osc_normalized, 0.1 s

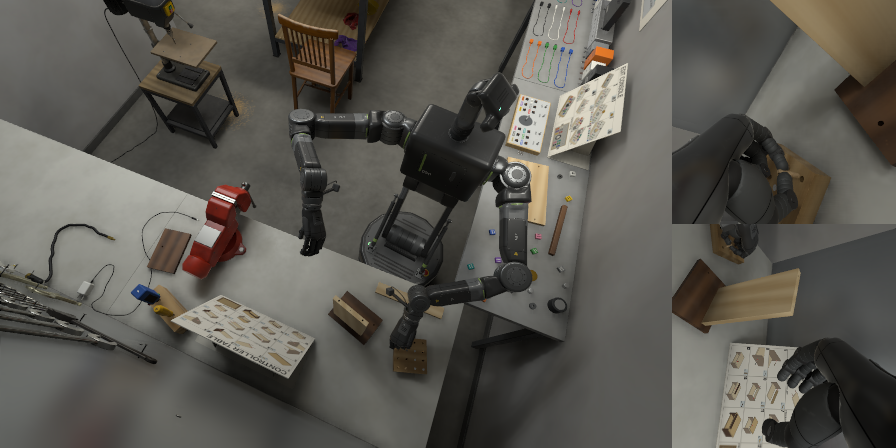R 539 -274 332, 50 -28 -82, 50 87 0, 44, tips 15 17 124, 21 76 125, 4 76 125, -13 77 121, -27 78 110. L 620 150 55, 13 24 -96, -99 12 -10, 0, tips 18 -37 106, 19 -53 107, 6 -43 67, -10 -40 59, -21 -40 53. Base. Camera 830 13 1380, -35 -21 -91, -50 87 -1

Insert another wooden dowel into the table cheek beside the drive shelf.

[-0.001, 0.003, 0.001, 0.000, 0.000, 0.000, 0.08, 0.000, 0.000, 0.000, 0.000, 0.000, 0.000, 0.000, 0.000, 0.000, 0.000, 0.000, 0.000, 0.000, 0.000, 0.000, -0.016, -0.104, 0.022, 0.010, -0.006, -0.038, 1.00, 0.000, 0.000, 0.000, 0.000, 0.000, 0.000, 0.000, 0.000, -0.006, 0.001, -0.005, -0.007, 0.000, 0.000, 0.000, 0.000, 0.000, 0.000]
